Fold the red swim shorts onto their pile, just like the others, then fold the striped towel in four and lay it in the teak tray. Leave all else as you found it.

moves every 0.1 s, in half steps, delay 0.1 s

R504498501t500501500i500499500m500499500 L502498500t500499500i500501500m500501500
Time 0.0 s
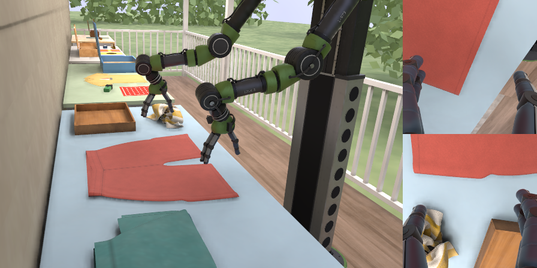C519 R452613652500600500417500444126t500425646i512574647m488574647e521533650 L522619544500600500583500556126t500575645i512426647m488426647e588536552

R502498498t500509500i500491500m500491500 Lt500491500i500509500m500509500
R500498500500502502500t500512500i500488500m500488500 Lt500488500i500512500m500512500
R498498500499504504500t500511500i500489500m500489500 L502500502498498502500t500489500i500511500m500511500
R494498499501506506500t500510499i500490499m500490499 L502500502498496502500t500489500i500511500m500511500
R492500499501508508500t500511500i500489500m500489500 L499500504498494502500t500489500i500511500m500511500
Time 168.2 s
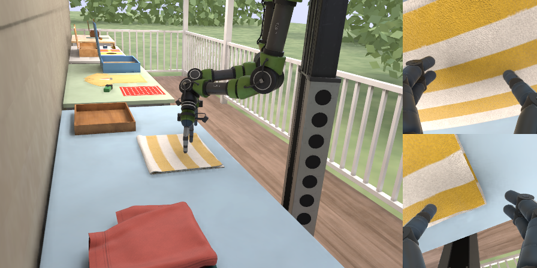C519 R492631657500600500509500600100t500441646i512558646m488558647e578554677 L487631599500600500491500400100t500559646i512442647m488442647e560553572

hold
hold
hold
hold
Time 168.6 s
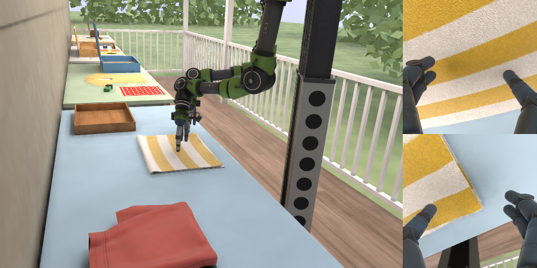C519 R491631659500600500514500599100t500441646i512558646m488558647e578554675 L483631601500600500486500401100t500559646i512442647m488442647e555553571

hold
hold
hold
hold
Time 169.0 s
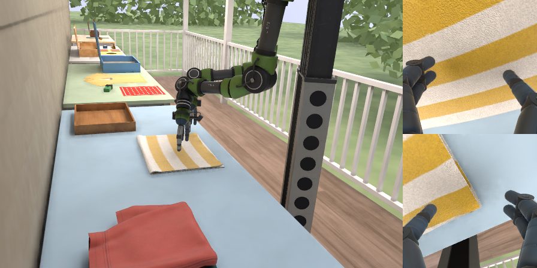C519 R491631659500600500514500599100t500441646i512558646m488558647e577554675 L483631601500600500486500401100t500559646i512442647m488442647e554553571

hold
hold
hold
hold
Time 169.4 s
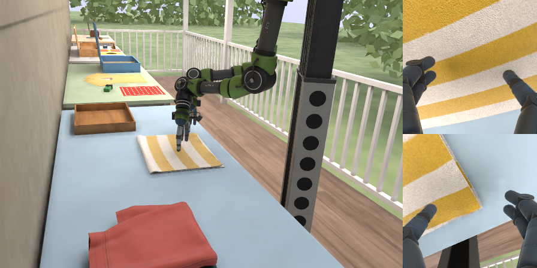C519 R491631659500600500514500599100t500441646i512558646m488558647e577554675 L483631601500600500486500401100t500559646i512442647m488442647e554553571

hold
R503498494500498500500t500504500i500494500m500495500 L498498498500498500500t500496500i500505500m500505500
R507498489500496500500t500511500i500487500m500488500 L494498499500496500500t500489500i500512500m500512500
R511496478500494500500t500511500i500487500m500488500 L486496498500494500500t500489500i500512500m500512500
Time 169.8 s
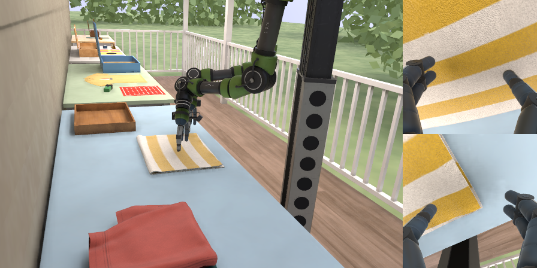C519 R491631659500600500514500599098t500442646i512557646m488557647e577554675 L483631601500600500487500401098t500558646i512443647m488443647e554553571

R514496468500490500500t500511500i500487500m500488500 L477494497500490500500t500489500i500512500m500512500
R516494453500486500500t500511500i500487500m500488500 L467494496500486500500t500489500i500512500m500512500
R519494443500482500500t500511500i500488500m500488500 L459494495500484500500t500489500i500512500m500512500
R524494434500480500500t500512500i500490500m500488500 L455494494500480500500t500488500i500512500m500512500
